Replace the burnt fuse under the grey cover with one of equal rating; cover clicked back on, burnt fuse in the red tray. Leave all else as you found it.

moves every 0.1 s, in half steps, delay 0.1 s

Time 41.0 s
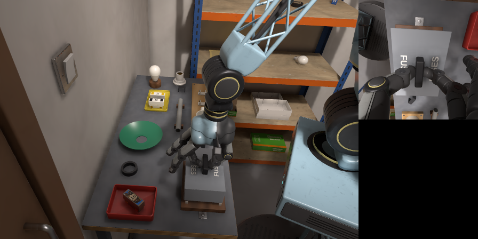C538 R524642376498600500400498505009t500485675i530595676m500517678r470608670e593479383

R500510500
R500518500501498497500
R500522500
R498520501
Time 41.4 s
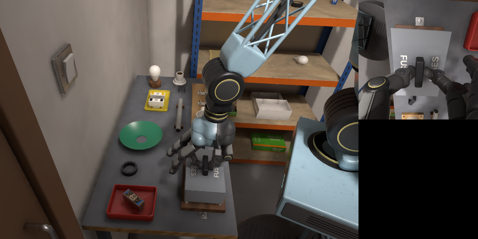C538 R524643376498600500400498505009t500485675i530595676m500517678r470608670e591479383

R500520500
R500522500
R500524500
R500528500
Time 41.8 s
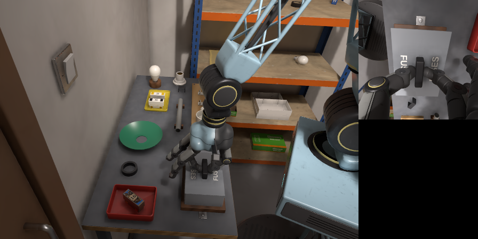C538 R524647376499600501400499504008t500485675i530595676m500517678r470608670e586480385

R498530501
hold
R500528500
hold
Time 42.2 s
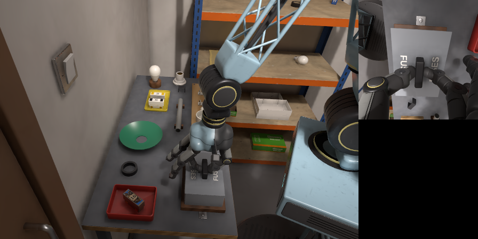C538 R524648376499600500400499504008t500485674i530595676m500517677r470608670e585480385

hold
R500520500
R500510500
R500502500
R500494500
